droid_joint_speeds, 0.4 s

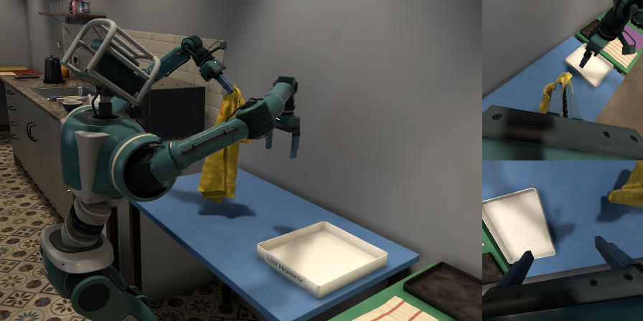R joints 124 34 -110 73 -64 98 -144, 527 -227 1116, 0 0 -100, 0 100 0, 110. L joints 115 29 -69 87 -77 78 11, 493 18 1280, 43 -58 -69, -83 -56 -4, 4. Torso joints 354. Base. Camera -413 -1198 1507, 59 74 -31, 79 -61 5

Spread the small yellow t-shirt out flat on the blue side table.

[0.00, 0.00, 0.00, 0.00, 0.00, 0.00, 0.00, 0.00, 0.25, -0.02, 0.12, -0.04, -0.18, -0.15, 0.39, 0.98, 0.000, 0.000, 0.000, 0.000]
